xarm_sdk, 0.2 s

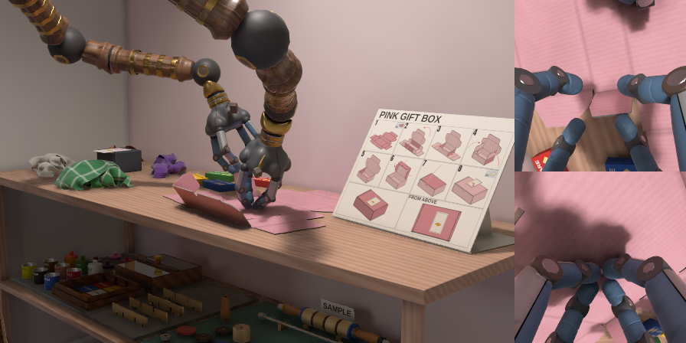R 664 -13 22, 0 41 -91, -1 91 41, 10, tips 0 -13 176, 17 0 179, 0 17 179, -16 0 179. L 730 135 98, 23 -37 -90, -86 -51 -1, 60, tips 0 39 178, 40 0 179, 0 -40 179, -35 4 178. Base. Camera -322 -1514 373, 55 82 -15, 83 -55 0
right.set_servo_cartesian([664.0, -12.7, 21.8, 156.0, 0.1, -179.3])
right.set_gripper_position(43)
right.move_thumb(0.0, -12.8, 176.0)
right.move_index(17.0, 0.4, 179.0)
right.move_middle(0.0, 16.6, 178.6)
right.move_ring(-16.5, 0.3, 178.8)
left.set_servo_cartesian([729.8, 135.5, 98.2, -179.6, -25.7, -59.6])
left.set_gripper_position(260)
left.move_thumb(0.0, 39.5, 178.4)
left.move_index(39.9, -0.2, 178.7)
left.move_middle(0.0, -39.9, 178.7)
left.move_ring(-34.9, 3.9, 178.1)
base.move(0.0, 0.0, 0.0)

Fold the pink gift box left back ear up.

right.set_servo_cartesian([661.9, -10.8, 3.8, 156.0, 0.1, -179.3])
right.set_gripper_position(190)
right.move_thumb(0.0, -47.1, 188.9)
right.move_index(18.1, -3.7, 179.9)
right.move_middle(0.0, 16.6, 179.5)
right.move_ring(-16.6, 0.0, 179.2)
left.set_servo_cartesian([731.3, 157.1, 97.7, -181.4, -28.1, -58.8])
left.set_gripper_position(259)
left.move_index(39.9, -0.2, 178.1)
left.move_middle(0.0, -39.3, 178.6)
left.move_ring(-39.9, 1.9, 179.1)
base.move(0.0, 0.1, 0.0)
